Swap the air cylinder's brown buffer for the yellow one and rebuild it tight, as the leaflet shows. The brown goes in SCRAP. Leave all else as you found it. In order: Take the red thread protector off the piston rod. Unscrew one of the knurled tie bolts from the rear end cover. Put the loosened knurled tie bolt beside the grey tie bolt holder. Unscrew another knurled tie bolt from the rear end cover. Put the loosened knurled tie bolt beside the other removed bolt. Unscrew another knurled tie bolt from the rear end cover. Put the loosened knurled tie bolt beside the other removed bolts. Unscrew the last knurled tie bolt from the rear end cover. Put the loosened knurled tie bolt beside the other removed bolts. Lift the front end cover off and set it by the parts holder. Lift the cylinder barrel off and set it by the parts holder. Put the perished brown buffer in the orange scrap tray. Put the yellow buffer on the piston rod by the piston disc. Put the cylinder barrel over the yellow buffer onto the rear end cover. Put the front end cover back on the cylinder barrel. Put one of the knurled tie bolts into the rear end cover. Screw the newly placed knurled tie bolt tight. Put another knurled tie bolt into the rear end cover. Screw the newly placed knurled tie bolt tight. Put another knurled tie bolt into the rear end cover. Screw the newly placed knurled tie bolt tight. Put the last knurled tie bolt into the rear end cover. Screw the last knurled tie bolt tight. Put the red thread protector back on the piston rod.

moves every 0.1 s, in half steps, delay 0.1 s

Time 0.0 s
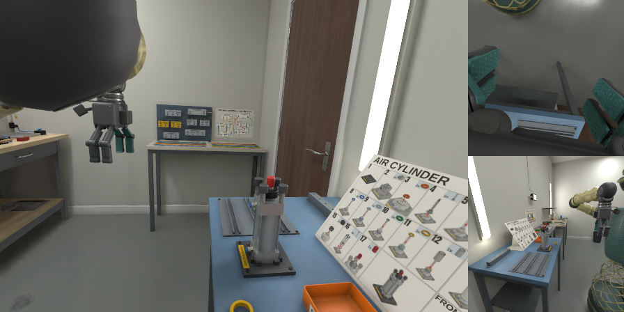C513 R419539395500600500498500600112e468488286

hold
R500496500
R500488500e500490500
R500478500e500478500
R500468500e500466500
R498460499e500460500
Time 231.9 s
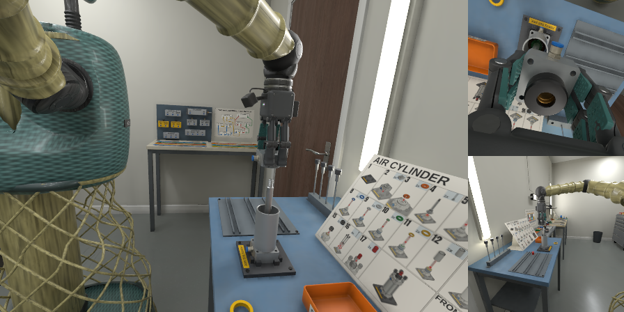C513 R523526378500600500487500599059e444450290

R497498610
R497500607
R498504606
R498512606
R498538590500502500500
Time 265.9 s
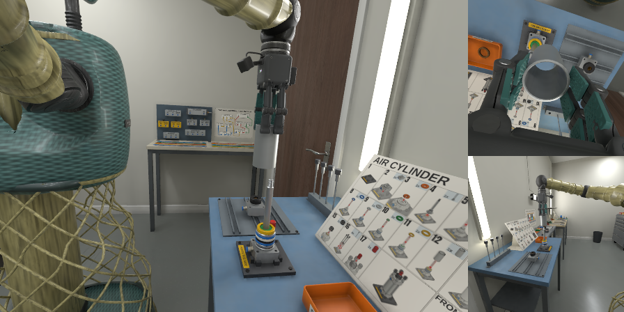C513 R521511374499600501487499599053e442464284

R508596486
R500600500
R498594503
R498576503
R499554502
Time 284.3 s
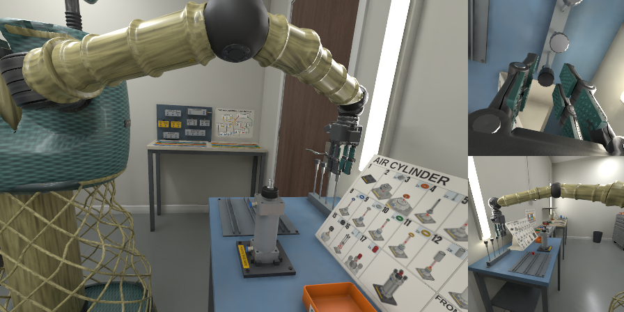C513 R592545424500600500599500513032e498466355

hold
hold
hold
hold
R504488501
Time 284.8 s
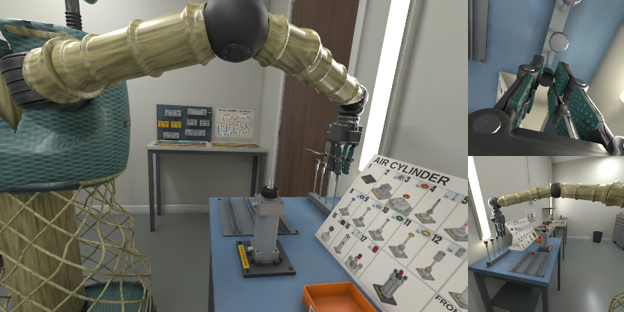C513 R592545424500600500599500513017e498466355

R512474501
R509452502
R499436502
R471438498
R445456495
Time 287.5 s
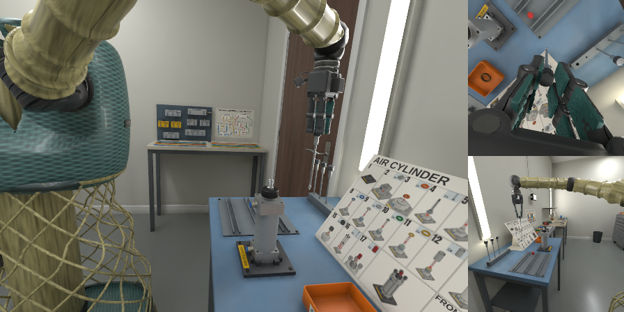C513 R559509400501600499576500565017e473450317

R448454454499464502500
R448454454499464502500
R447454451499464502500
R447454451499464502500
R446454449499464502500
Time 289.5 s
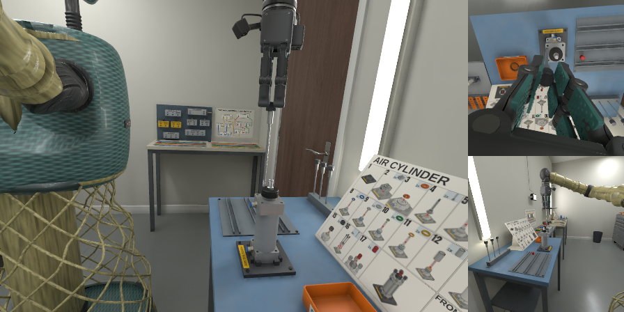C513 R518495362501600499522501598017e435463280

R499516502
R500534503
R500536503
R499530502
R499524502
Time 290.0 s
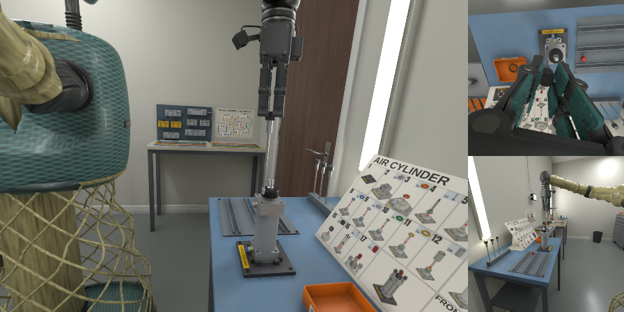C513 R518500362501600499522501598017e434465280

R499518502
R499514502
R499510502
R499506502
hold
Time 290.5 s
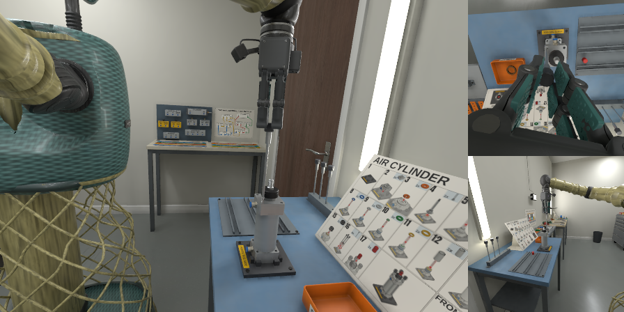C513 R518506362501600499522501598017e434466279

hold
hold
R500514503
R500534503
R500558503
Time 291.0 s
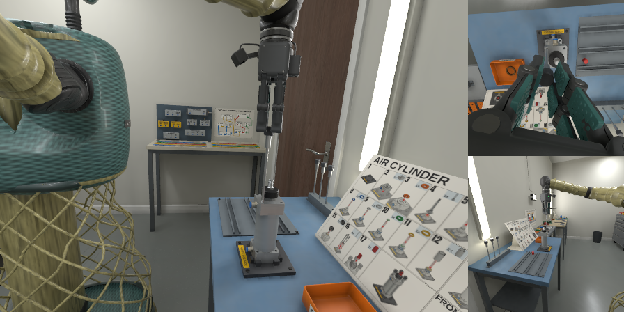C513 R518509362501600499522501598017e434467279

R499574502
R499584502
R499582502
R499566502
R499550502
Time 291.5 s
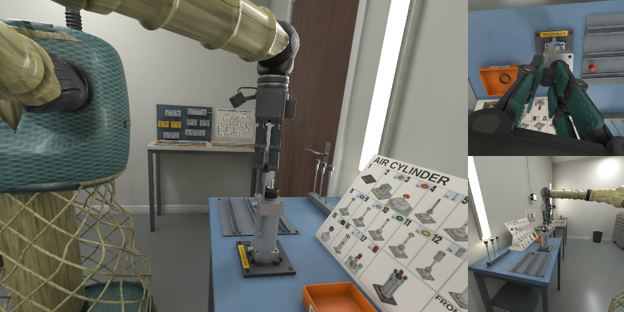C513 R518530362501600498522501598017e434472278

R499532502
R498522503
R499514502
R499512502
R500512503
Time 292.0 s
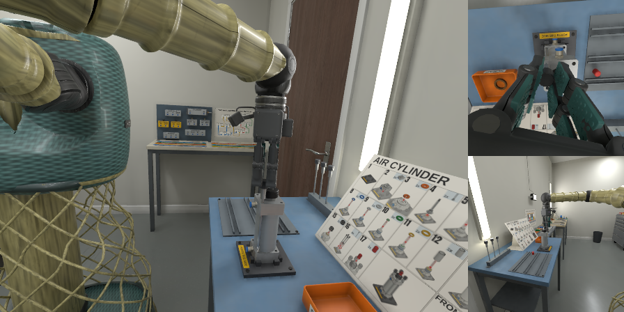C513 R518538362501600498522501598017e434474278

R500510503
R500506503
hold
hold
R500502500502546501500
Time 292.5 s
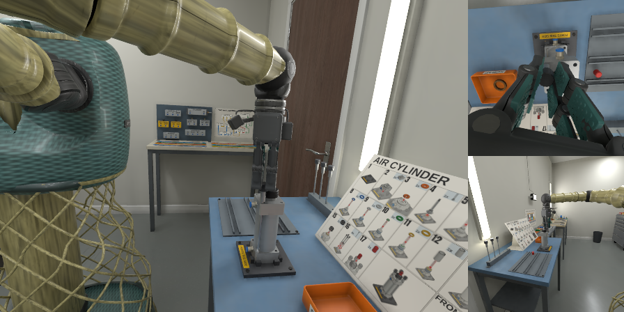C513 R518539362501600498522501598017e434474278

R500500500503590502500e500510497
R500500500503602502500
R500500500503598500500
R499500502501570498500
R500500503500536500510
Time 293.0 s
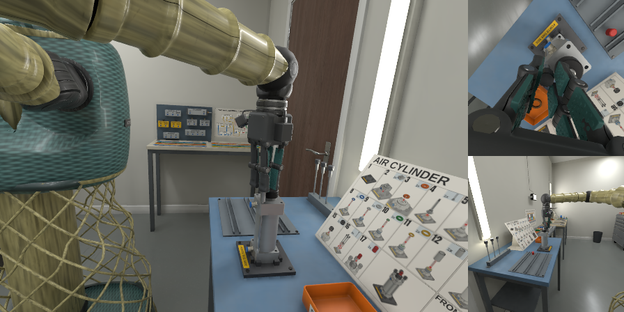C513 R518539362500600500586500551017e434475278

R500500503500514500509
hold
hold
R500498500501496498500
R504496495500470500500
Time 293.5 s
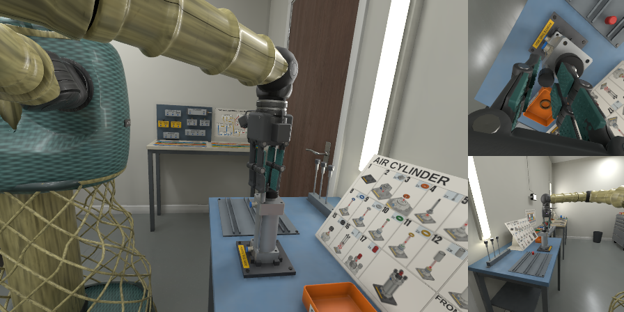C513 R518539362500600500589500546026e434475278

R509494492500440500500
R515496491500428500500
R519500492500432500500
R514500496500454500500
R504500501500480500486
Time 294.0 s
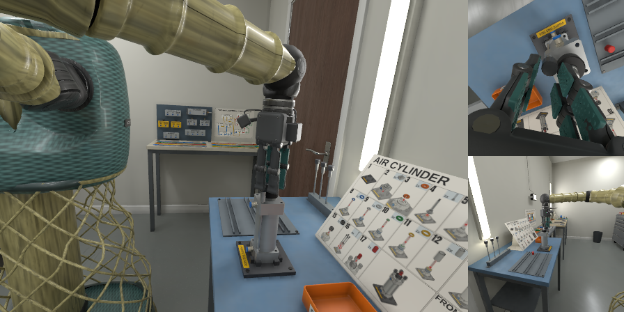C513 R522539360500600500553500585026e435475278

R500498503500494500500
hold
hold
R498498499500506500500
R495498496500538500500
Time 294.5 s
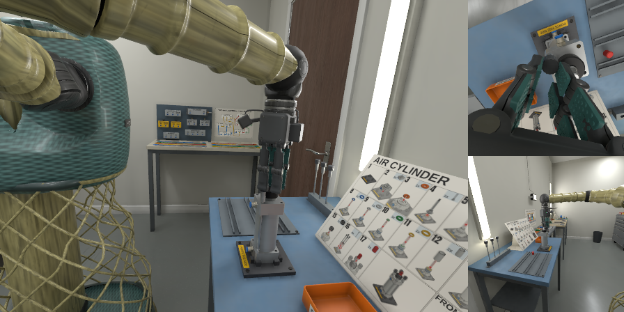C513 R522539360500600500548500588019e435474278

R492498494500578500490
R489498491498598499500
R488498493498600499500e485510490
R485498496500600500500
R484498498500600500500
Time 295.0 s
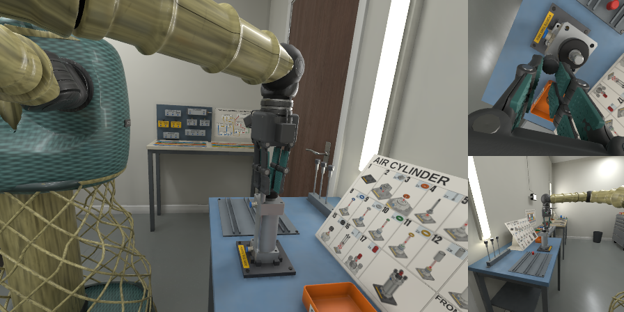C513 R520539358500600500596500529019e433475277

R484498500500600500500
R486498504498598499500
R487498507498598499500
R487498510500598500500
R489498511500596500500
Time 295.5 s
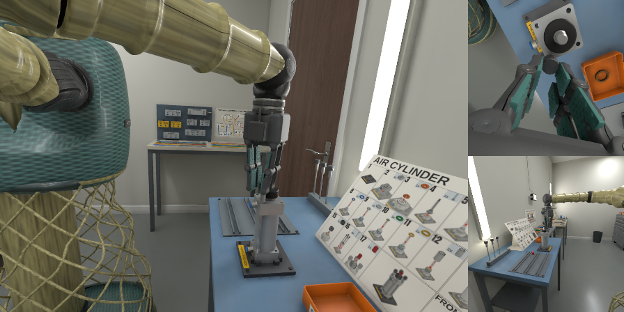C513 R516539358499600500580500439019e430476276

R492498514498596499500e503506500
R493498515498598499500e503504500
R496498515498596499500
R499498517498596499500
R502498517498598499500
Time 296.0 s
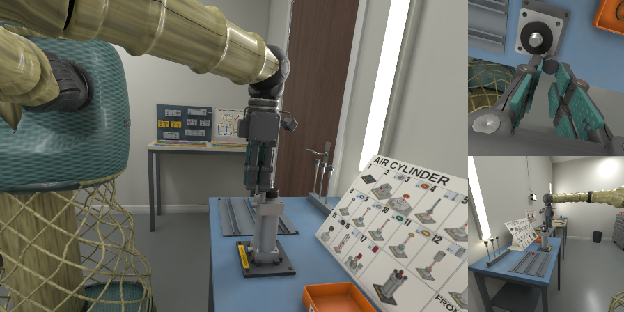C513 R514539362499600500500500400019e431476276

R505498517498600499500
R507498513498596499500
R505498509498568499500
R503498505498536499510
R500498503500516500506
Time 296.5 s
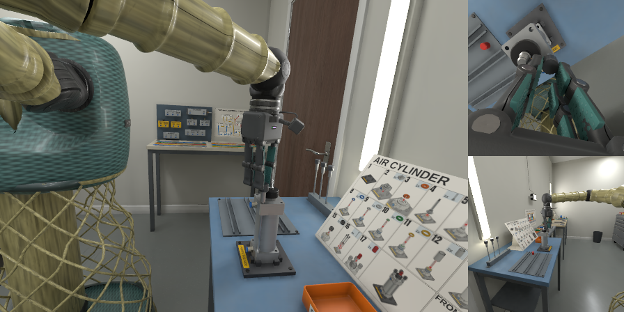C513 R515539365500600501430500429019e433473278

hold
hold
hold
hold
R495500496498456499500
R492500491500414500500
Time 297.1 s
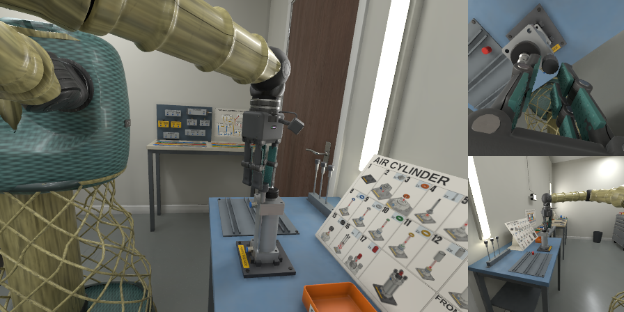C513 R515539365500600501427500432026e434473278

R491498485500402500500e486516492
R494498485500404500500e488514493
R498500486500404500500e489510494
R503498487500402500500e492506497
R504498488500402500500e494508495
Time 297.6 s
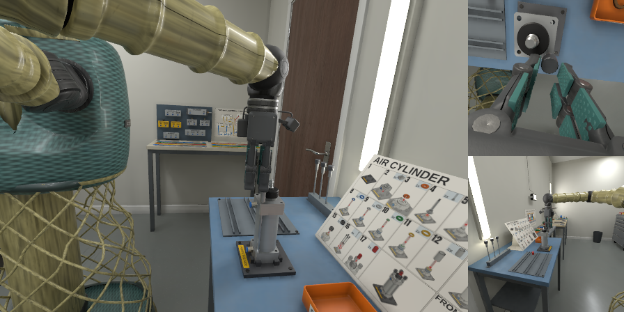C513 R514539361500600500515500401026e430476276

R506498489500404500500
R507502491500404500500
R509500492500404500500
R511498493500404500500
R514498496498402499500
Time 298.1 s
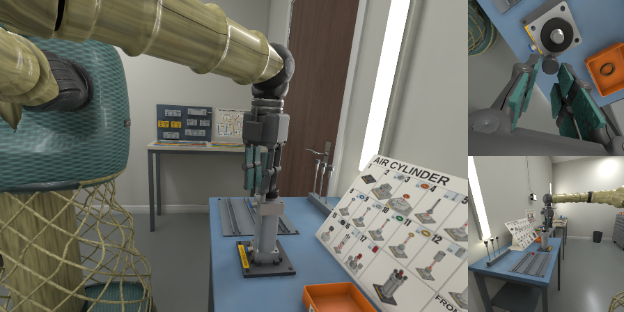C513 R516539358500600501583501444026e430476275

R516498500498400499500
R516500502500398500500
R513500506500398500500
R512500507500398500500e514500508
R513498510500400500500e515504507
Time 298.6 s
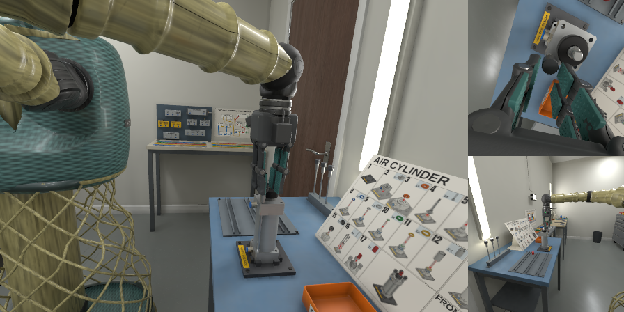C513 R520539358500600500594500535026e432475277

R511498511500406500500
R505500509500434500500
R501500506500466500486
R500498503500488500500
hold
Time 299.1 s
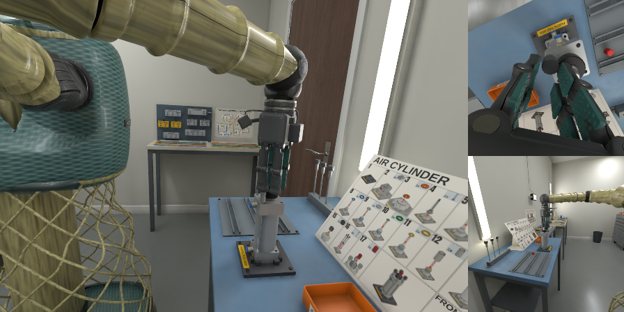C513 R522539360500600500549500587023e435475278

hold
R500498500500506500500
R495498496500542500500
R491498493498582499500
R488498493498598499500
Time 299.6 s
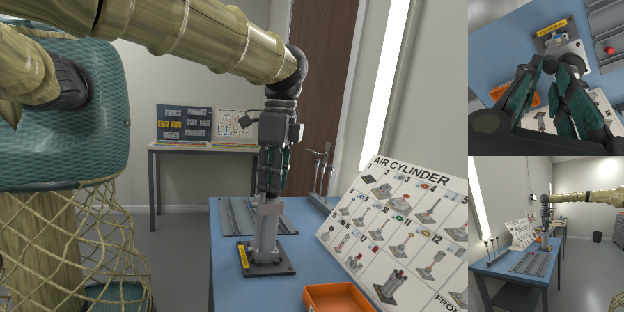C513 R522539359500600500566500575019e434475277

R487498494500600500500
R485498496500600500500
R484498500500602500500
R485498503500602500500e491508495
R485500506500598500500
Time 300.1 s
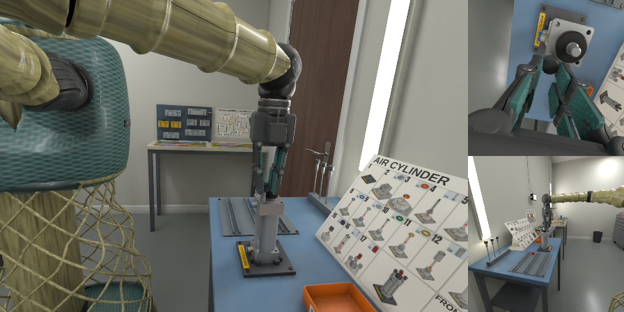C513 R518539358500600500600500498019e431475276

R487500507500596500500
R487498510500596500500
R489498511500598500500
R492498514500598500500
R493498515500596500500
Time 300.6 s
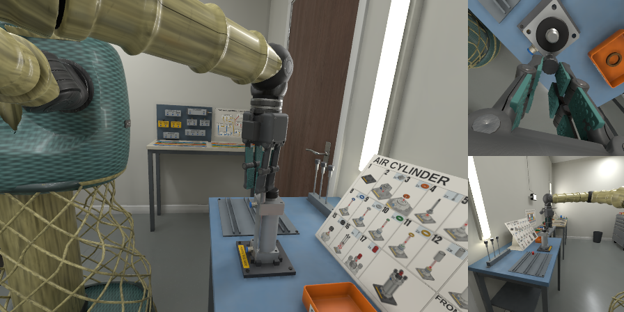C513 R515539359500600500558500419019e430476275

R496500518500596500500e509498505
R499500517500596500500e512498507
R502500517500598500500e514494508
R505500517500598500500e514492508
R506500515500594500500e514492508
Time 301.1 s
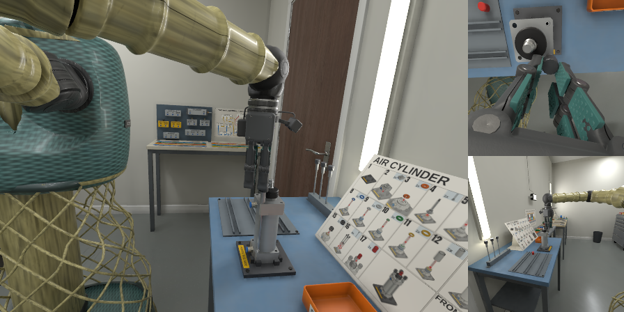C513 R514539363500600501471500404019e432475277

R504500511500568500500e509498505
R502500507500534500510e505496504
R500500503500512500506
hold
hold
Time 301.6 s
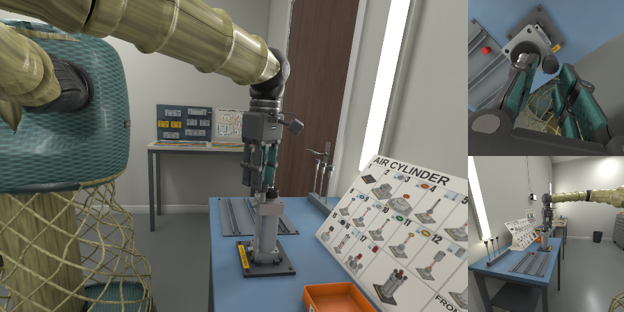C513 R515539365500600500427500432029e434473278

hold
hold
R495498496500458500500
R490498490500414500500
R491498485500402500500
R494500485500404500500
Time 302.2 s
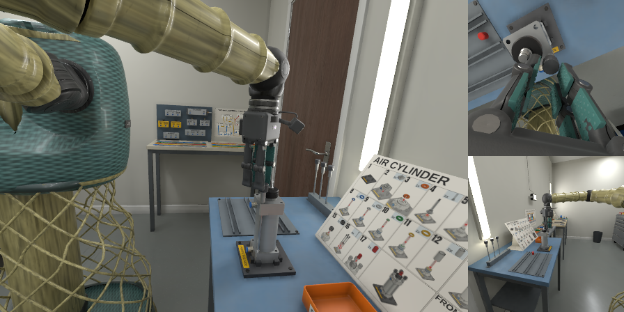C513 R514539364500600500452500412026e432474277

R498500486500404500500
R501500488500402500500e494510495
R504498488500402500500e497508498
R506500489500404500500e498506499
R509500489498404499500
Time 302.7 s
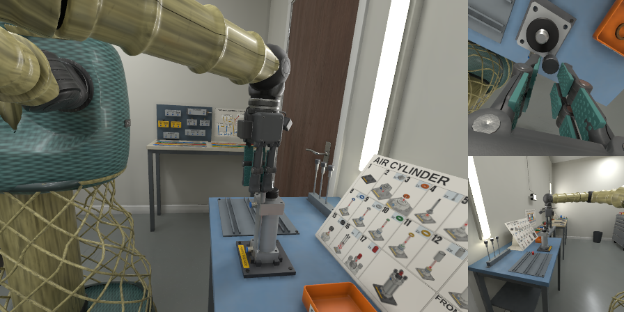C513 R514539360500600501550501413026e430476275

R510498490498404499500
R511498493500402500500
R512500497500402500500
R516500500500400500500
R516498502500400500500
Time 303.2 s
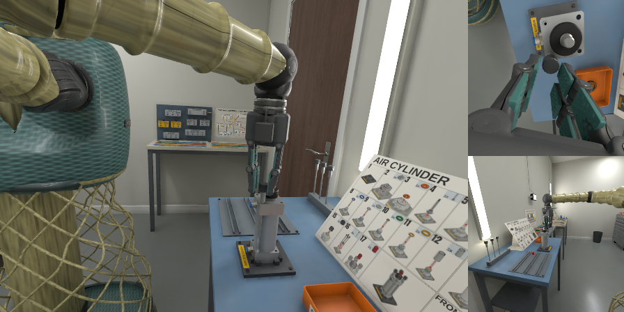C513 R518539357500600500599500487026e431476276

R513498506500400500500e512498507
R512500507500400500500e513504506
R513500510500400500500
R511498511498404499500
R505498509498434499500
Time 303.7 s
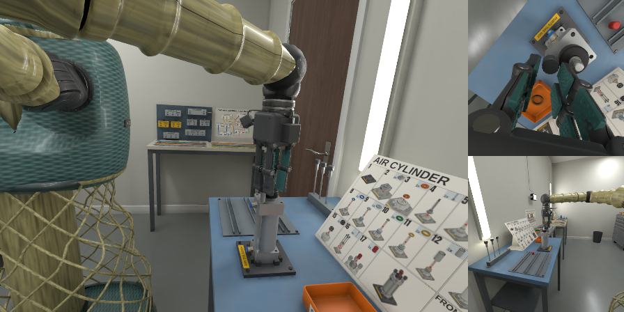C513 R521539359500600500574500567026e434475277

R501498506500466500486
hold
R500500503500496500500
hold
R500500500500508500500
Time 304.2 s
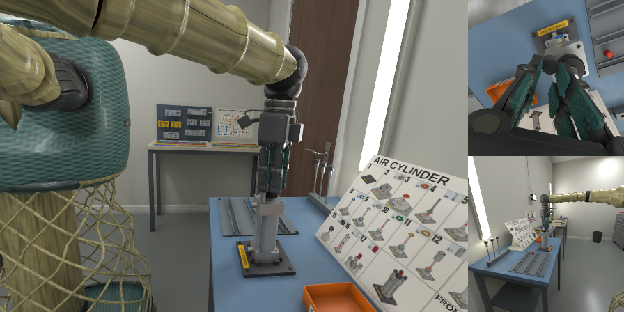C513 R522539360500600500548500588019e435475278

R495500496500544500500
R492500491500582500500
R489500491500598500500
R487500494498600499500
R485500496498600499500e486510492
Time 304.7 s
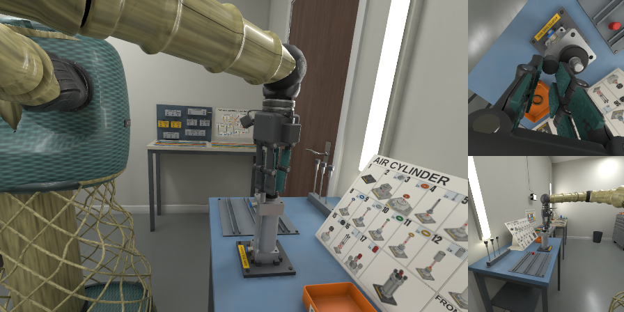C513 R521539358500600500585500553019e433475277

R486500499500602500500
R485500503500600500500
R485500506498598499500
R487500507500598500500
R487500510500596500500
